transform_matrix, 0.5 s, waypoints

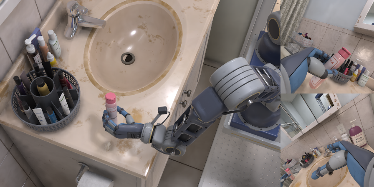R 527 -209 1129, 21 97 -15, 98 -21 -1, 81, tips 13 -10 103, 18 89 104, 3 90 105, -11 90 102. L 637 402 978, 87 -49 -11, -50 -83 -23, 28, tips 12 -13 104, 18 -54 105, 3 -54 106, -10 -53 102. Camera 331 892 2070, 20 -46 -86, -93 -38 -1
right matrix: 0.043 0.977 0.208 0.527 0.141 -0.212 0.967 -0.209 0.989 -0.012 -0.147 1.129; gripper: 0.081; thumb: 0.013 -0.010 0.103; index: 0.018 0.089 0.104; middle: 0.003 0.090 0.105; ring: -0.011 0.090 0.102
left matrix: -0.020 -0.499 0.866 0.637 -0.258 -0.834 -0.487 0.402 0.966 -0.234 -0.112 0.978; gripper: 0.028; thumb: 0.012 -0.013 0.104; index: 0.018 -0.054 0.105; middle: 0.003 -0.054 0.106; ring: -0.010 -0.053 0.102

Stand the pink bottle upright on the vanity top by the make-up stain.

right matrix: 0.042 0.977 0.208 0.527 0.141 -0.212 0.967 -0.209 0.989 -0.011 -0.146 1.129
left matrix: -0.149 -0.624 0.767 0.622 0.001 -0.776 -0.630 0.412 0.989 -0.093 0.116 0.958; gripper: 0.013; thumb: 0.012 -0.035 0.100; index: 0.017 -0.043 0.102; middle: 0.004 -0.046 0.103; ring: -0.011 -0.049 0.101
